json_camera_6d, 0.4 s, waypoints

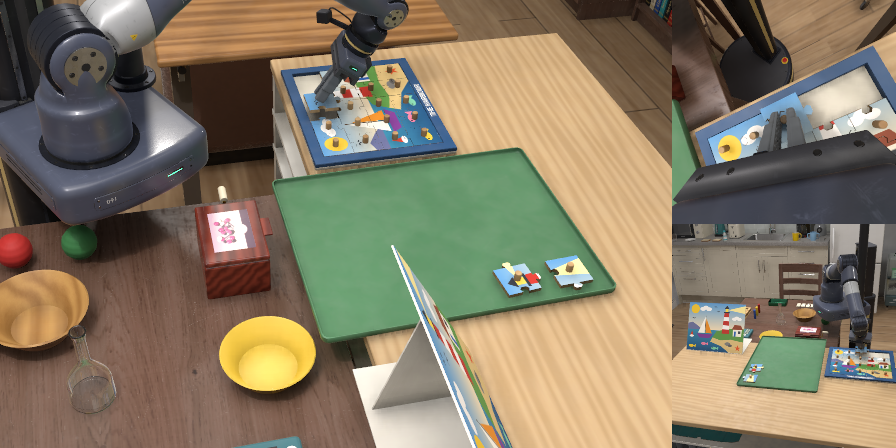R -29 -263 1731, -54 65 53, -7 -66 74, 11. Base. Camera 1011, 3 -75 -66
{"arm": {"position": [-0.029, -0.263, 1.731], "rotation": [-0.836, -0.368, -0.408, -0.070, -0.664, 0.744], "gripper": 0.011}, "base": [0.000, 0.000, 0.000]}

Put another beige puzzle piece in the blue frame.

{"arm": {"position": [-0.027, -0.257, 1.734], "rotation": [-0.836, -0.368, -0.407, -0.070, -0.664, 0.744], "gripper": 0.000}, "base": [0.000, 0.000, 0.000]}
